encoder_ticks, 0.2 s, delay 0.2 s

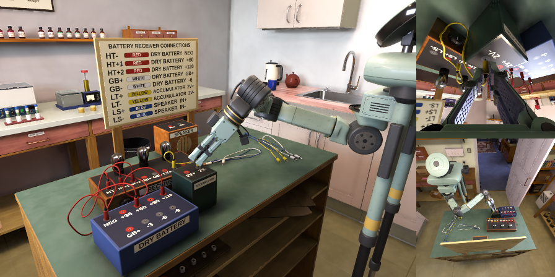R joints -25 101 -70 94 65 -98 70, 484 586 154, 44 44 -78, -70 71 0, 10. Torso joints 605. Base. Camera -72 1071 482, 68 -64 -35, -68 -73 1
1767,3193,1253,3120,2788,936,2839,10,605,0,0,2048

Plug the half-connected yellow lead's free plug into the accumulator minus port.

1784,3183,1241,3171,2747,949,2870,1,605,0,0,2048
